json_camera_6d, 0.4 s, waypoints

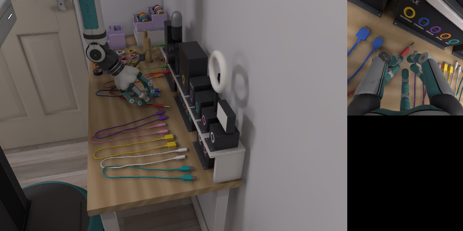R -103 -71 1148, 64 62 46, -25 73 -64, 25, tips 0 -21 147, 19 -6 146, 12 17 146, -12 17 147, -20 -7 146. Base. Camera 682, -2 -80 -60
{"arm": {"position": [-0.103, -0.071, 1.148], "rotation": [0.732, -0.295, -0.614, -0.246, 0.726, -0.642], "gripper": 0.025, "thumb": [0.000, -0.021, 0.147], "index": [0.019, -0.006, 0.146], "middle": [0.012, 0.017, 0.146], "ring": [-0.012, 0.017, 0.147], "little": [-0.020, -0.007, 0.146]}, "base": [0.000, 0.000, 0.000]}

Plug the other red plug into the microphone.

{"arm": {"position": [-0.076, -0.062, 1.167], "rotation": [0.643, -0.197, -0.740, -0.453, 0.681, -0.575], "gripper": 0.025, "thumb": [0.000, -0.020, 0.146], "index": [0.020, -0.006, 0.146], "middle": [0.013, 0.017, 0.146], "ring": [-0.012, 0.017, 0.147], "little": [-0.019, -0.007, 0.146]}, "base": [0.000, 0.000, 0.000]}
